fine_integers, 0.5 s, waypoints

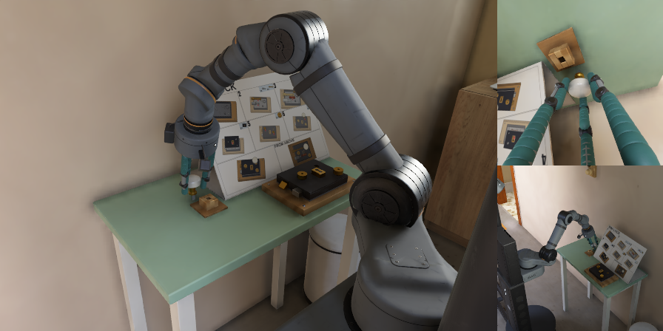R 661 -29 53, 35 -8 -93, -34 92 -20, 44. Base. Camera -94 402 558, 68 -56 -47, -63 -78 1
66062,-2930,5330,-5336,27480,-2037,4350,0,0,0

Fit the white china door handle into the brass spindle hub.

63490,-4836,13375,-5339,27444,-2029,3283,1,-1,0
